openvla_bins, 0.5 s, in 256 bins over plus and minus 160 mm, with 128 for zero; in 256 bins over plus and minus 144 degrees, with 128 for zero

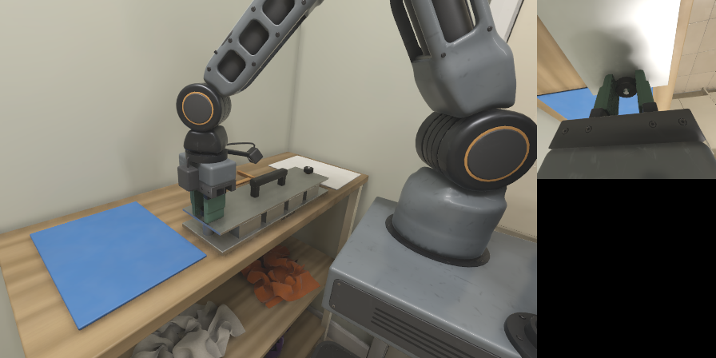R -113 58 468, -7 92 38, 75 30 -59, 27. Base. Camera 1164, 7 -92 -38

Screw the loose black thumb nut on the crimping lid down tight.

128 128 128 126 154 139 114 128 128 128
